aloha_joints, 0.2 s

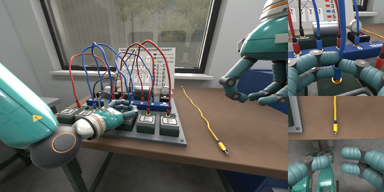R joints 67 66 -45 120 -90 102 -17, 384 -225 157, -2 0 -100, -12 -99 1, 14, tips 0 -16 129, 12 15 130, -12 15 130. L joints 89 40 -126 107 -37 -74 -131, 539 57 67, 89 -45 -10, -45 -89 -4, 1, tips 0 12 130, 12 -3 131, -12 -8 130. Torso joints 480. Base. Head 0 23. Camera 199 0 251, 92 0 -39, 0 -100 0
[1.549, 0.693, -2.200, 1.861, -0.641, -1.297, -2.280, 0.00, 0.000, 0.012, 0.130, 0.012, -0.003, 0.131, -0.012, -0.008, 0.130, 1.172, 1.155, -0.788, 2.092, -1.573, 1.781, -0.297, 0.11, 0.000, -0.016, 0.129, 0.012, 0.015, 0.130, -0.012, 0.015, 0.130, 0.480, 0.000, 0.000, 0.000, 0.000, 0.402]

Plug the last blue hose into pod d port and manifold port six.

[1.552, 0.697, -2.199, 1.871, -0.643, -1.303, -2.286, 0.00, 0.000, -0.003, 0.120, 0.012, 0.008, 0.124, -0.012, 0.003, 0.124, 1.174, 1.157, -0.785, 2.095, -1.571, 1.782, -0.295, 0.11, 0.000, -0.017, 0.129, 0.012, 0.015, 0.130, -0.012, 0.015, 0.130, 0.479, 0.000, 0.000, 0.000, 0.000, 0.402]
